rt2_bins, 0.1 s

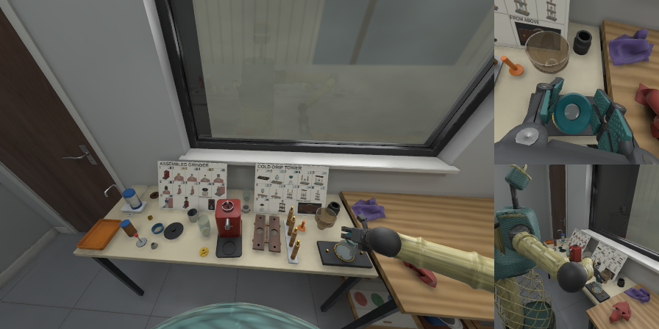R 653 -309 148, 59 2 -81, 2 -100 -1, 56. Base. Camera 134 24 842, 76 23 -60, 29 -96 0

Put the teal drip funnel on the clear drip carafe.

0 127 127 127 128 128 128 138 128 128 128
